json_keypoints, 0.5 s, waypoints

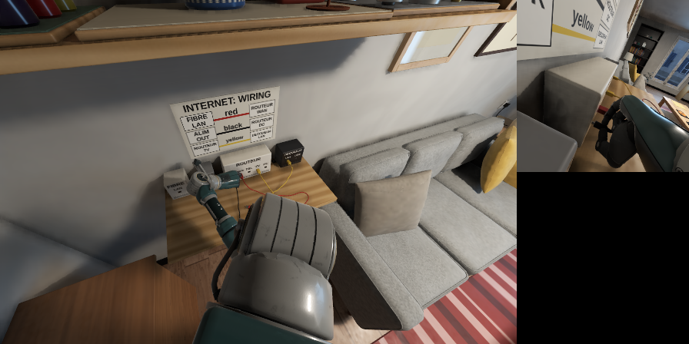R 323 -557 35, 2 -41 -91, -76 -59 25, 0, tips 17 38 106, 18 58 108, 6 44 64, -10 41 57, -21 40 52. Base. Head -75 48. Camera 72 -81 689, 17 -64 -74, -97 -26 0
{"arm": {"points": [320.8, -507.8, 144.8, 330.8, -551.0, 32.8, 315.5, -562.9, 37.8], "thumb": [17.0, 38.0, 105.6], "index": [18.3, 58.3, 108.0], "middle": [6.2, 44.4, 63.8], "ring": [-9.6, 40.8, 57.5], "little": [-21.3, 40.4, 52.0]}, "base": [0.0, 0.0, 0.000], "head": [-1.309, 0.836]}

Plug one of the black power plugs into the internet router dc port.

{"arm": {"points": [331.3, -515.8, 147.4, 340.0, -559.5, 35.5, 324.1, -570.6, 40.4], "thumb": [21.4, 63.4, 86.4], "index": [24.3, 33.0, 87.7], "middle": [6.2, 45.4, 62.8], "ring": [-10.5, 41.5, 56.9], "little": [-21.1, 41.0, 51.6]}, "base": [-0.1, 0.3, 0.000]}
